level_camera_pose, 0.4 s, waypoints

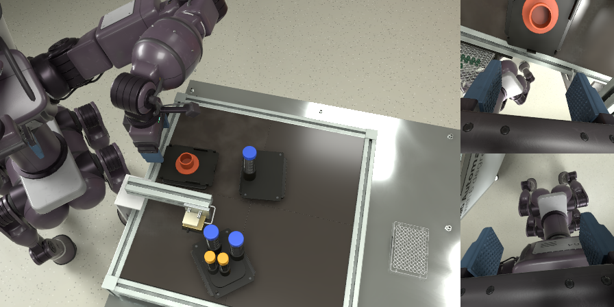R -466 768 420, 0 100 0, -86 0 -51, 94. L -193 846 508, 8 100 -1, -8 0 -100, 80. Camera 1952, -3 87 49, 100 3 0
R384692355500600500414500449094 L452711377508600499492500400080

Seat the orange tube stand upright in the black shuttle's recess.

done
